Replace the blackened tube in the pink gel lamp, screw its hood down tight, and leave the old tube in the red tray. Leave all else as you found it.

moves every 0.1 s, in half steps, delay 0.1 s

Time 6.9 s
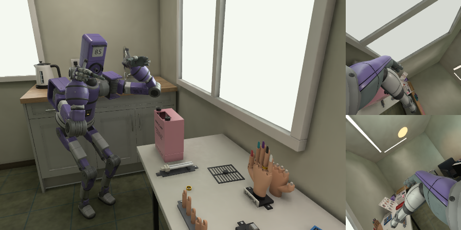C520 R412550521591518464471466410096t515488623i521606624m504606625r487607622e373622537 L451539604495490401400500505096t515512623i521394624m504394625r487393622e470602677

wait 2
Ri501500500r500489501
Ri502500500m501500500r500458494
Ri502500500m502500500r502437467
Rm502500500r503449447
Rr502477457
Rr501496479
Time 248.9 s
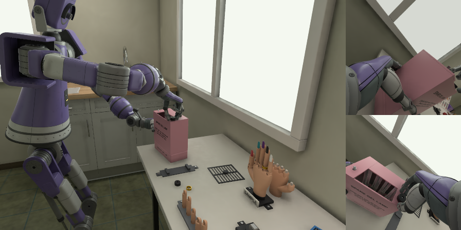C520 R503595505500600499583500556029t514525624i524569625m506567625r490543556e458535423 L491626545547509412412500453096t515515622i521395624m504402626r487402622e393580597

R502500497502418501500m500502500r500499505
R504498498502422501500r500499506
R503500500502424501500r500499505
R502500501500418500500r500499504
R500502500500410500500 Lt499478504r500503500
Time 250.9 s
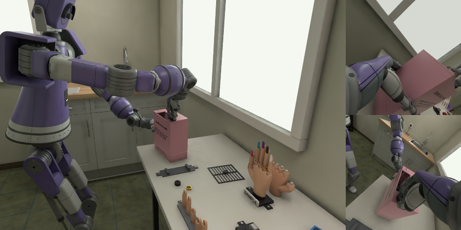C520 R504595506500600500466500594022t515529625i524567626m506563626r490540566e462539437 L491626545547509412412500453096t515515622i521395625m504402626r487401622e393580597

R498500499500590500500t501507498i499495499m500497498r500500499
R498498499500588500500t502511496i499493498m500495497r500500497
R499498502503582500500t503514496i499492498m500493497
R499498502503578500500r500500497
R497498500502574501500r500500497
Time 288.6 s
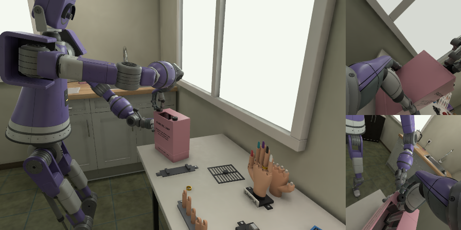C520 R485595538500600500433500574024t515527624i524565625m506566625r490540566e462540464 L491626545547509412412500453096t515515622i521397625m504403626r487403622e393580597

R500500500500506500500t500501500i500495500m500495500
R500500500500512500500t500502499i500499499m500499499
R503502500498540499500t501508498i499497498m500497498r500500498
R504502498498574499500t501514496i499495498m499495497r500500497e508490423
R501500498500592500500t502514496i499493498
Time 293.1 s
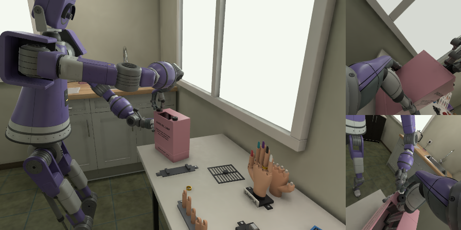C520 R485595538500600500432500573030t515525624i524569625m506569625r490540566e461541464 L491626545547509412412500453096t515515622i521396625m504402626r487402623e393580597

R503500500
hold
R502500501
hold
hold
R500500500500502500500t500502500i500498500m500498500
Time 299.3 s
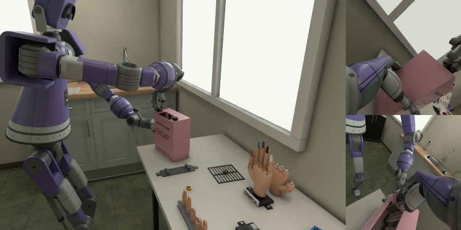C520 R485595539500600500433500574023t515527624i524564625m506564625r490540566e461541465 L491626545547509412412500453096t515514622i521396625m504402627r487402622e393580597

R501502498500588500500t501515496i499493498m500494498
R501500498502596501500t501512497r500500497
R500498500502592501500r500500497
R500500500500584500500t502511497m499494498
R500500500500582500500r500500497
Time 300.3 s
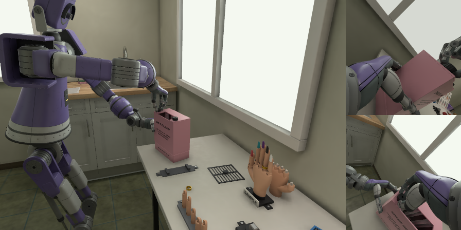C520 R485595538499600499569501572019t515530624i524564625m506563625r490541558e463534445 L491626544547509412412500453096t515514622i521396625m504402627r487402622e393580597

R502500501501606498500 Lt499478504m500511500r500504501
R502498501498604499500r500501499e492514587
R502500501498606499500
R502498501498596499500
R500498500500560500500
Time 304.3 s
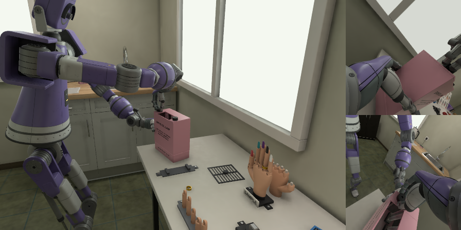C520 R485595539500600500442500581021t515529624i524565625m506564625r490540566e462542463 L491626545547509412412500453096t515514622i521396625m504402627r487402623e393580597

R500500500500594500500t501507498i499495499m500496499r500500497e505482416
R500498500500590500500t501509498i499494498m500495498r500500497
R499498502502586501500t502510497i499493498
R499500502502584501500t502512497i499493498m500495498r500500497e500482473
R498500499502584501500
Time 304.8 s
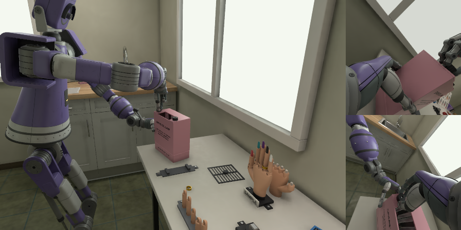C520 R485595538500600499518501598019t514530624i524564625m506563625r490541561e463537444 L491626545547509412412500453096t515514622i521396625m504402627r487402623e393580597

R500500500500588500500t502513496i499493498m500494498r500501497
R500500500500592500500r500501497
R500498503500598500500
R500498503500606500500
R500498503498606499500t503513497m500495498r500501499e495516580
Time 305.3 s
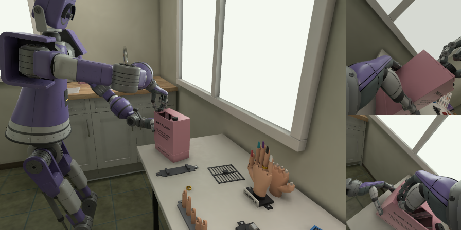C520 R485595538499600500583501555019t514530624i524564625m506563625r490542557e463539447 L491626545547509412412500453096t515514622i521396625m504402627r487402623e393580597

R502498501498606499500
R502498501498604499500 Lt498478504i499511503m501511500r501503501
R500500500498592499500t505514496r500501500e482514585
R500498500498552499500
R500498500497520500500
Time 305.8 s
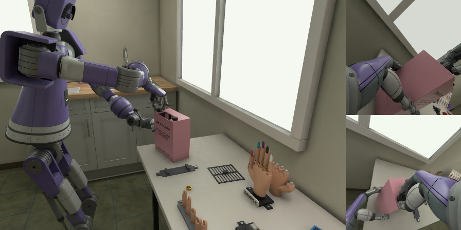C520 R485595539500600501597500474019t513529624i524563625m506562625r490543556e460544468 L491626545546509412412500453096t515514622i521396625m504401627r488401623e393580597

hold
hold
R502500501500496500500t503509498i499496499m500497499
R502500501500486500500t500501500i500499500m500499500
R501500498499452502500t500499500i500501500m500501500
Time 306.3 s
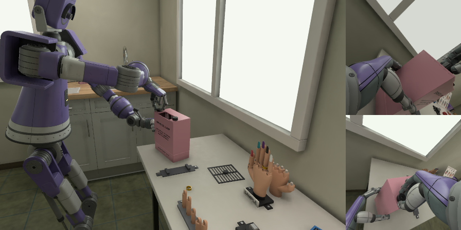C520 R485595539501600501596500473019t514529624i524563625m506563625r490543556e460544470 L491626545546509412412500453096t514514622i521396625m504401627r488401623e393580597

R501500498499418502500t500499500i500502500m500502500
R501500498499400502500t500499500i500503500m500502500e515480413
R501500498499394502500t500498500i500503500m500503500 Lt499478504r500502500
R500500497500392500500t499497500m500503500e506478421
R500502497500398500500t500498499
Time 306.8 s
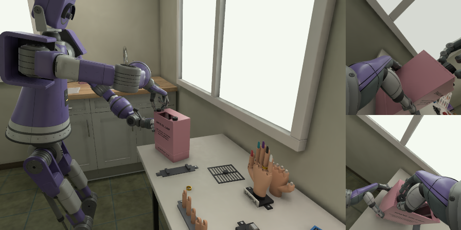C520 R485595539500600500588500547026t514526625i524566625m506566625r490543556e463540453 L491626545547509412412500453096t514514622i521396625m504402627r488401623e393580597

R501500498500402500500i500502500m500502500r500498504
R501500498500410503500t501500500m500502500r500499505e502472477
R503500500502416501500r500499505
R504498501502420501500r500499505
R502500501502422501500r500499504
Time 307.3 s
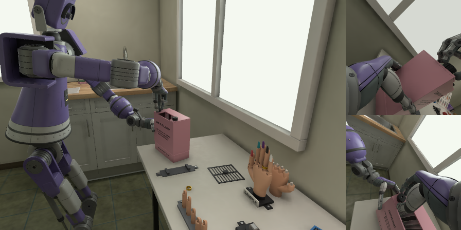C520 R485595538501600500526500597030t515524624i524569625m506569625r490542561e463534443 L491626545547509412412500453096t514514622i521396625m504402627r488401623e393580597

R500498503500416500500r500499504
R500500500500410500500
R500500500500402500500 Lt500478504m500511500r500503500
R499500502500396500500
R498500503500422500500
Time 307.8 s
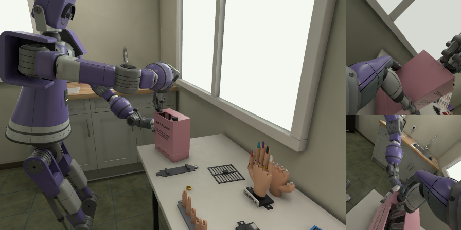C520 R485595538500600500449500586030t515524624i524569625m506569625r490540566e462541455 L491626545547509412412500453096t515514622i521396625m504402627r488401623e393580597

R499500502500462500500
hold
hold
R500500500t500501500i500501500
Rt500505500i500496500m500496500
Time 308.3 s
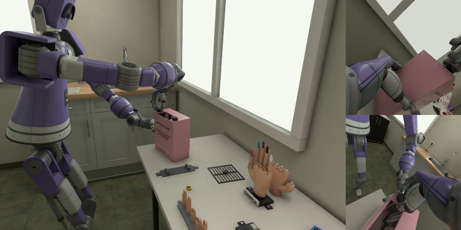C520 R485595539500600500428500570030t515524624i524569625m506569625r490540566e461541467 L491626545547509412412500453096t515514622i521396625m504402627r487401623e393580597

R500500500500504500500t500505500
R501500498500506500500t500505500m500496500
R501500498500506500500t500500499i500496500m500496500
R500500500500506500500t500499500i499501500m500496500
R500502500500514500500t501504499i499499500m500499500
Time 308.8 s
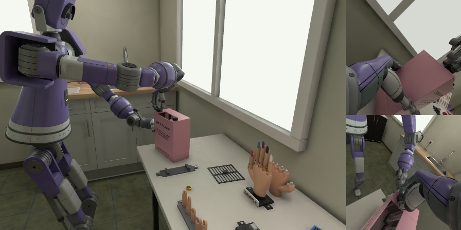C520 R485595539500600500431500572022t515528624i524565625m506564625r490540566e461541466 L491626545547509412412500453096t515514622i521396625m504402627r487401623e393580597

R503502500498546499500t501510498i499497499m500497498r500500498 Li500512503m500510500r500504501
R501500498498580499500t501511497r500500497e510498409
R498500499500596500500t501508498
R498498499502592501500t502508498i499495499m500496499r500500497
R499498502503586500500t502509498i499494498m500495498r500500497e504466449
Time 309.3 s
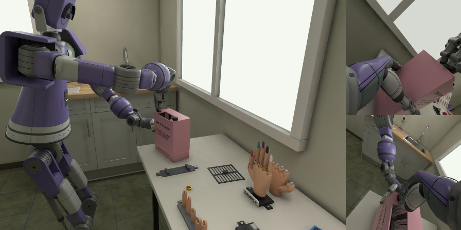C520 R485595538500600499481501598020t514530624i524565625m506564625r490541563e463541451 L491626545547509412412500453096t515514622i521397625m504402626r487402623e393580597

R499500502503582500500t502511497i499493498m500494498
R499500502502582501500t502512497r500500497e501484484
R500500500500584503500
R502498501500590500500t503513497r500501497
R502498501500596500500
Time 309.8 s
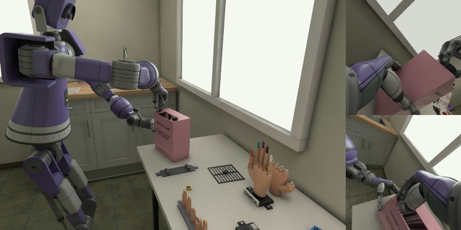C520 R485595538499600500552501585019t514530624i524564625m506563625r490541559e463535443 L491626545547509412412500453096t515514622i521397625m504402626r487402623e393580597

R500498503501602498500
R502500501501606498500t504513496r500501498e497518571
R503500502498608499500
R503498502498604499500
R502498501498602499500e481518594
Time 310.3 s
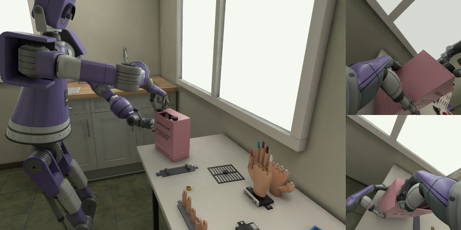C520 R485595539500600500599500511019t514530624i524564625m506563625r490542556e462540457 L491626545547509412412500453096t515514622i521397625m504401626r487401623e393580597

R500498500498572499500
R500500500497532500500
R501500498499508502500
hold
Rt503512497i499495499m500496499r500501500
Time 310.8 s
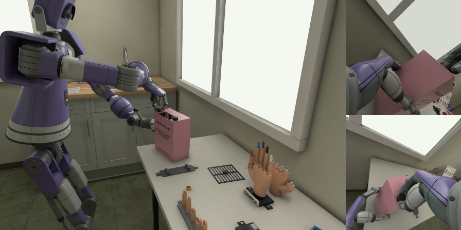C520 R485595539500600500596500470019t514530624i524564625m506563625r490542556e460543470 L491626545546509412412500453096t515514622i521397625m504401626r487401623e393579597

R503500500500498500500t501505499i500498500m500498500
R503500500500490500500t500499500i500501500m500501500r500499500
R503500500499460502500r500499500
R503500500499424502500t501499500i500502500m500502500e517482434
R501500498499400502500t501499500i500503500m500503500
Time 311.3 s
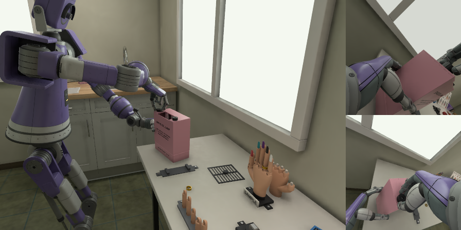C520 R485595539500600500599500489023t514527624i524564625m506564625r490542556e460543467 L491626545546509412412500453096t515514622i521397625m504401626r487401623e393580597

R500502497499394502500t500499500i500503500m500503500e513478409
R500500497500394500500
R500500497500394500500t499499499
R501500498502400501500t500499500m500501500r500500502
R503500500500406503500i500501500m500502500r500499505e503468471
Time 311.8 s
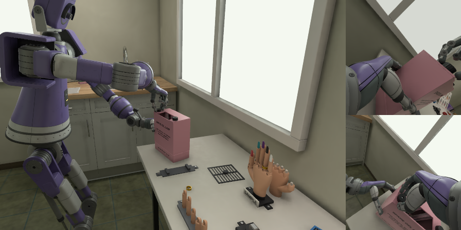C520 R485595539500600499568500573027t514525624i524568625m506567625r490542556e463538447 L491626545547509412412500453096t515514622i521397625m504401626r487401623e393580597

R503500500502416501500r500499507
R504498501502420501500t501500500
R503498500502422501500r500499505
R502498501500418500500
R500500503500410500500r500499503
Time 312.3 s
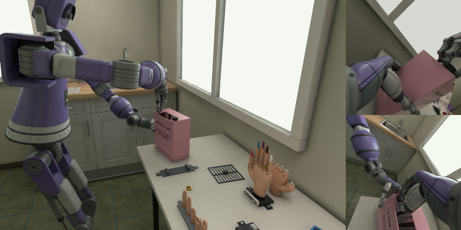C520 R485595538500600500502500600029t515525624i524569625m506569625r490540564e463535445 L491626545547509412412500453096t515514622i521397625m504401626r487401623e393580597

R500500503500402500500
R500500500500398500500r500500501
R497500500502412501500
R497500500502452501500
R500500500
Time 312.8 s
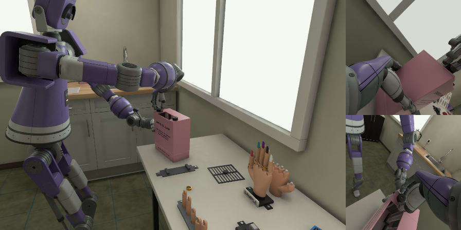C520 R485595539499600501430499571029t515525624i524569625m506569625r490540566e461541465 L491626545547509412412500453096t515514622i521397625m504401626r487401623e393580597

R502500497500498497500
hold
hold
R502500501498502499500t500504500i500496500m500496500
R500500500498504499500
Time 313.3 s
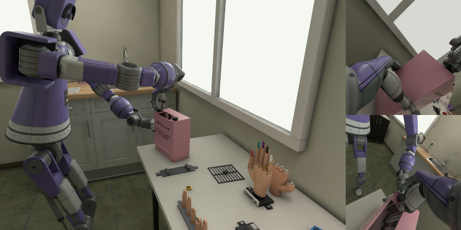C520 R485595539500600501428500570029t515525624i524569625m506569625r490540566e461541467 L491626545547509412412500453096t515514622i521397625m504401626r487401623e393580597

R500500500500506500500t500504500m500496500
R500500500500506500500t500504500i500496500m500495500
R500500500500506500500t500504500
R500500500500514500500t500502500i499500500m500499500
R501502498500548500500t501510497i499497499m500497498r500501498
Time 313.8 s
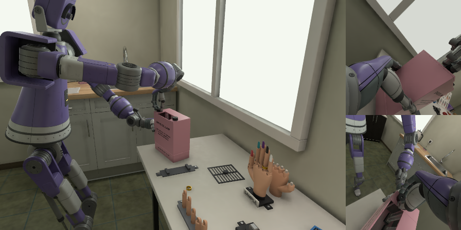C520 R485595539500600500432500573021t515529625i524564625m506564626r490540566e461541465 L491626545547509412412500453096t515514622i521397625m504401626r487401623e393580597

R503502500500582500500t502518494i499493498m500493497r500500497e509496411
R501500498502594501500t503519493i499491497m499492496r500500497
R500500500502594501500t502518494i498489497m499490496r500500497
R499500502502588501500r500500497
R499498502502584501500m500491497r500500497
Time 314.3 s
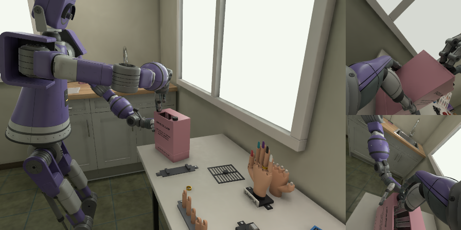C520 R485595538500600499496501600018t515531624i524564625m506563625r490540562e463539447 L491626545547509412412500453096t515514622i521397625m504401626r487401623e393580597

R500500500500582500500r500500497
R500500500500584500500
R502500501500588500500t503519494r500501497
R500500503500594500500
R502500501500600500500
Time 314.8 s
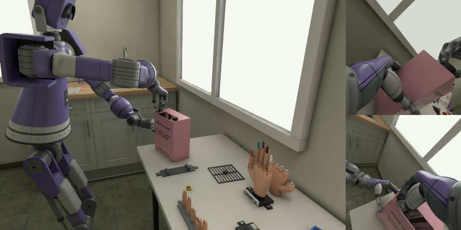C520 R485595538500600500565501576018t514531624i524564625m506563625r490541558e463534444 L491626545547509412412500453096t515514622i521397625m504401626r487401623e393580597

R502500501501604498500r500501499
R502500501501604498500
R503500502498606499500e488516594
R503500502497606500500i499491497r499501499
R502498501498576499500
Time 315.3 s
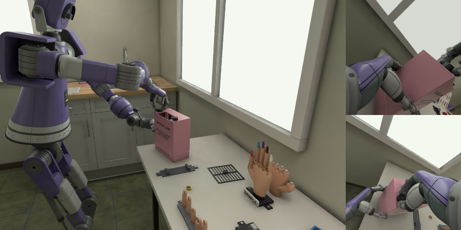C520 R485595539500600501600500495018t513530624i524563625m506563625r490542556e462540461 L491626545547509412412500453096t515514622i521397625m504401626r487401623e393580597

R501500498500538500500
Rt508520494i498493498
hold
R501500498t509518495i498494498m499492497
R501500498497500500500t504508498i499497499m500496499
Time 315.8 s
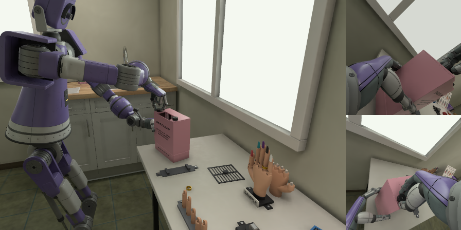C520 R485595539500600501595500470018t511530624i524562625m506563625r489543556e460542470 L491626545547509412412500453096t515514622i521397625m504401626r487401623e393580597

R501500498499498502500t499500500i501500500m501500500
R501500498499494502500t499499500i500501500m500501500
R501500498500492500500t500499500i500502500m500502500
R500500500500468500500t500499500i500502500m500503500
R500502500500434500500t500497500i500504500m500504500e514482442
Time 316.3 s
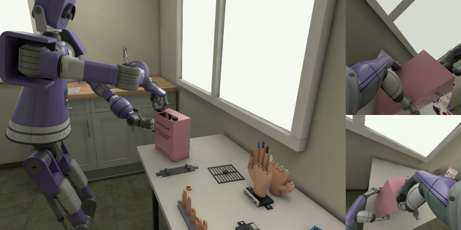C520 R485595539500600500597500475022t510527624i524564625m506565625r489543556e460542469 L491626545547509412412500453096t515514622i521397625m504401626r487401623e393580597

R501500498500410500500t502496500i500504500m500504500r500498504
R501498498500406500500t504496500r500499505
R498500499500430500500t504499500r501499505
R500500500502468501500i499501500r501499506
hold
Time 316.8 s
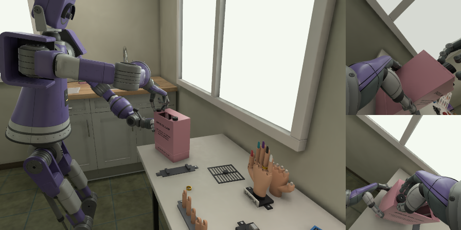C520 R485595538501600500592499540031t514523624i524568625m506569625r490541561e463538453 L491626545547509412412500453096t515514622i521397625m504401626r487401623e393580597

Rr500499504
hold
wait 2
R497500500
hold
hold
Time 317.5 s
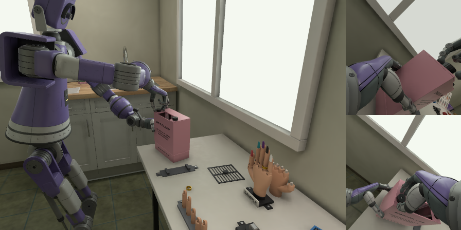C520 R485595539500600501591500541030t515524624i523569625m506569625r490540566e463538452 L491626545547509412412500453096t515514622i521397625m504401626r487401623e393580597

hold
Rt500504500i500497500m500496500
R500500500500502500500t500505500i500496500m500495500
R500500500500504500500t500505500m500494500
R500500500500506500500t500505500i500496500m500494500
R500500500500506500500t500499500i500496500m500494500
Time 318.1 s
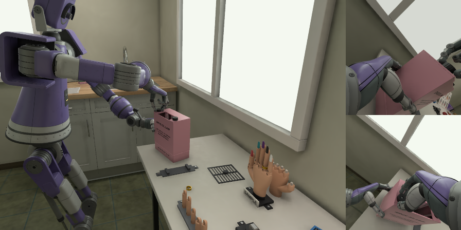C520 R485595539500600501592500540022t515528625i523565625m506564626r490540566e463539452 L491626545547509412412500453096t515514622i521397625m504401626r487401623e393580597

R500500500498512499500i500496500m500499499
R500500500500530500500t501510497i500497499m500495497r500500499e500498527
R500500500500550500500t503521494i499494498m499491496r500500497
R500500500500560500500t503523493i498491497m499488495
R500498500500562500500t504519494i498492497m499489495r500500497
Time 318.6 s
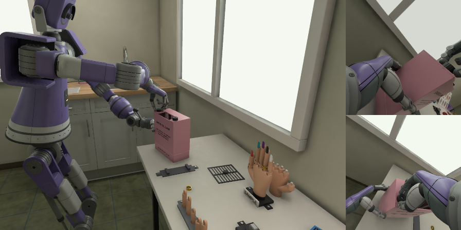C520 R485595539500600501599500514019t512529624i524563625m506563626r490540564e463539458 L491626545547509412412500453096t515514622i521397625m504401626r487401623e393580597

R500500500500562500500t506521493i498491497m499489495r500500497e489508558
R500500500497560500500t508523492i498490496m499488494
R500498500497538500500t509524491m500487494r500500497
Rt510524492r500501497
hold
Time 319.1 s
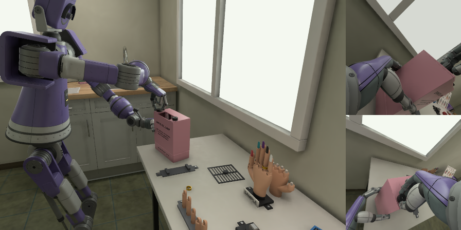C520 R485595539500600500595500470017t510530624i524562624m506563625r490540559e460542470 L491626545546509412412500453096t515514622i521397625m504401626r487401623e393580597

hold
R500498500500498500500t508519494i499493498m499490496r500501499
R500498500500496500500t503507499i499498500m499496499r500499500
R501500498500494500500t500499500i500501500m500501500r500499501
R501500498500486500500t500499500i500501500m500501500
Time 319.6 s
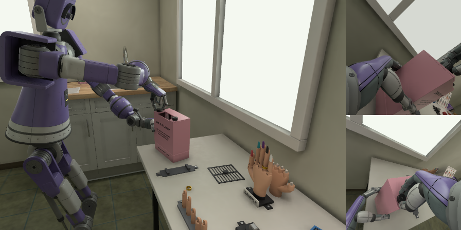C520 R485595539500600500596500472019t510529624i524562625m507563626r490541558e460542470 L491626545546509412412500453096t515514622i521397625m504401626r487401623e393580597

R500500500500458500500t500499500i500502500m500502500
R500500500500426500500t501498500i500502500m500502500e515484433
R500500500500410500500t501496500i500505500m500506500r500500501
R500500500502412501500t503496500i500505500m500505500r500500504
R500500500502442501500t504498500i500503500r500500505
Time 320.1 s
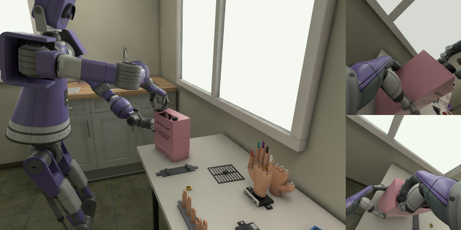C520 R485595539500600499597500524028t510525624i524567625m507568626r490540559e462539459 L491626545546509412412500453096t515514622i521397625m504401626r487401623e393580597

R500498500503476500500r500500505
Rr500500504
R500500500500500500500t501500500i500501500
Rt501500500
Rt501502500i500499500m499496499
Rt501504500i500496500m499494499
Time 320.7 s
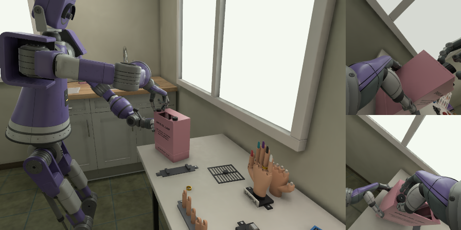C520 R485595539500600500591500541031t514524624i524569625m507570626r490540566e463539452 L491626545547509412412500453096t515514622i521397625m504401626r487401623e393580597

R500500500500502500500m500495500e500492503
R500500500500504500500t500504500i500497500m500496500
R500500500500506500500t500504500i500497500m500496500 Lt498478504i500510503m500511500r501503500
R500502500500506500500t500499500i500497500m500495500
R500500500500512500500i500496500m500501500
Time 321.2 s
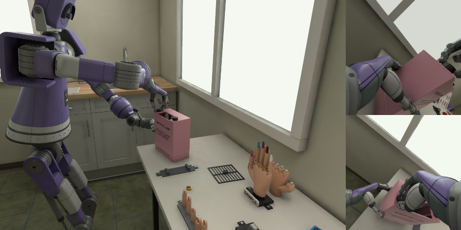C520 R485595539500600500592500538021t515528624i524564625m506563625r490540566e463538453 L491626545547509412412500453096t515514622i521396625m504402626r488401623e393580597

R500502500500530500500m500501500
R499502502500550500500t500502499i499501500m500498499
R499500502500560500500t501512498i499497499m500493498r500500499
R500500500500562500500t502517496i498494498m500491497r500500497e493506556
R500500500500562500500t503518495i499492497m499490496
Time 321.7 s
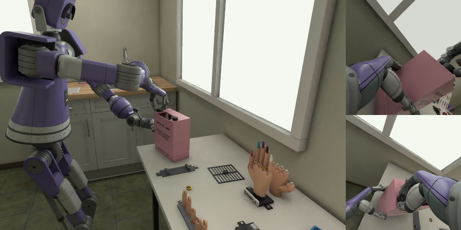C520 R485595539500600500600500503020t514528624i524563625m507563626r490540565e462540460 L491626545547509412412500453096t514515622i521396625m504402626r488402623e393580597

R500500500498558499500t504520494i499491497m499488495r500500497
R500498500500536500500i499493498r500500497
R500498500500514500500t507522493i498492497m499487494
Rt509524492i498491497m499486494r500500497 Lt500477504m500510500r500503500
Rt510525491m499485493r500501497
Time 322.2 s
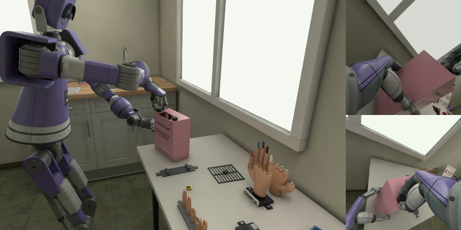C520 R485595539500600501595500470017t510529624i524560624m506562625r490540561e460542470 L491626545547509412412500453096t514515622i521396625m504402626r488402623e393580597

Rt508519494i498493497m500489495r500500498 Lt500483503i500508502m500507500r500502500
Rt502506499i499498500m500496499r500500501 Lt500495502i500503501m500502500r500501500
Rt500499500i500501500m500501500 Lt500501500i500499500m500499500r500499500
Rt500499500i500501500m500501500r500500502 Lt500501500m500499500r500498500
Rt501499500i500502500m500502500 Lt500499500i500498499m500498500r500497500
Rt501498500i500503500m500502500 Lt500501500i500497499m500497500r500497500
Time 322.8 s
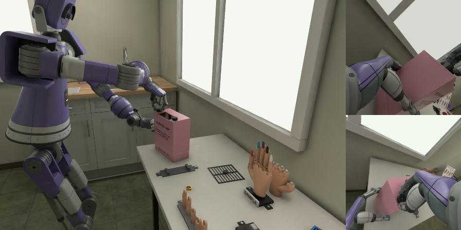C520 R485595539500600500595500470021t510527624i524562625m506564626r490541560e460542470 L491626545547509412412500453096t515518621i522395625m504401626r488401622e393580597

Rt501495500i500506500m500507500r500500501 Lt500503499i500494497m500493499r500493499
Rt503488500i500512501m500512500r500500503 Lt500506496i500484491m500488496r500488496
Rt504490500i500513500m500512499r500500504 Lt500503497i500489493m500490495
Ri500509500r500500504 Lt500500499i500494496m500493496
Lt500497500i500503500r500497498
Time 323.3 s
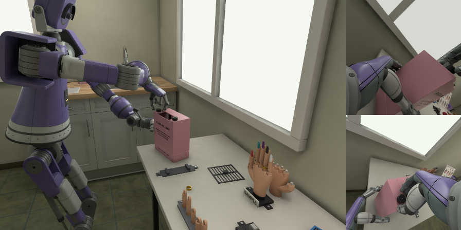C520 R485595539500600500595500470043t513517624i524574625m506575626r490540563e460542471 L491626545547509412412500453096t515522618i521384620m504390623r488389619e393580597

Ri500502500m500501500 Lt502498501
Lt500499501
hold
Lt499499500
Lt500499500
